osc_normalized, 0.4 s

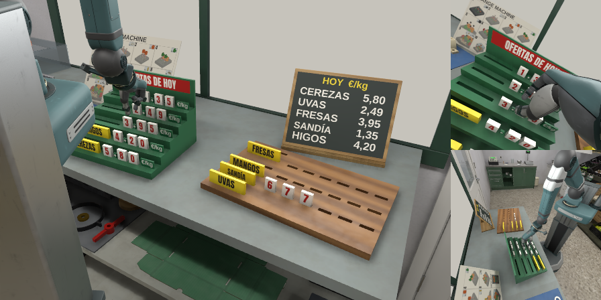R 533 -57 150, 20 20 -96, 88 -48 9, 9, tips 15 30 125, 15 64 125, 7 44 74. Base. Camera -441 -326 567, 87 -1 -49, 0 -100 2

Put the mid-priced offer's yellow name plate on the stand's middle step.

[-0.068, -0.661, 0.037, -0.129, 0.166, -0.138, 0.82, 0.000, 0.000, 0.000, 0.000, 0.000, 0.000, 0.000, 0.000, 0.000, 0.000, 0.000, 0.000]
